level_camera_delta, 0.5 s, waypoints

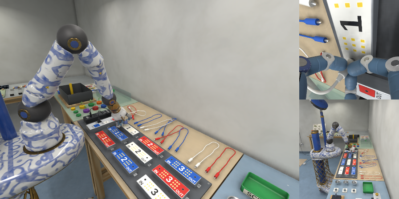R -158 492 819, 19 85 49, -97 24 -3, 6, tips 0 -12 133, 5 3 128, -12 10 134. Base. Camera 538, 1 37 93, 100 -1 0

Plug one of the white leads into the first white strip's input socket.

R497484505446500522516t500490500i509505504m495500499 B500500500
